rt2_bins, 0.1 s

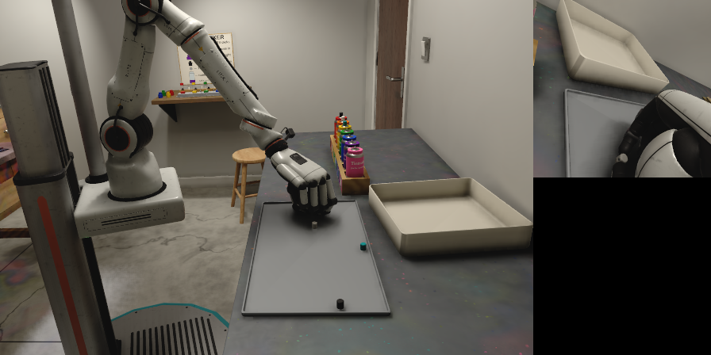R 515 -274 2, 5 -8 -100, 56 -82 9, 2, tips 24 49 154, 26 83 157, 9 62 106, -14 57 94, -30 56 84. Base. Camera 142 -1244 517, 23 90 -36, 96 -27 -6

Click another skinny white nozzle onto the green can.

0 128 128 128 128 128 128 255 128 128 128 128 128 128 128 128 128 128 128 128 128 128 128 128 128 128
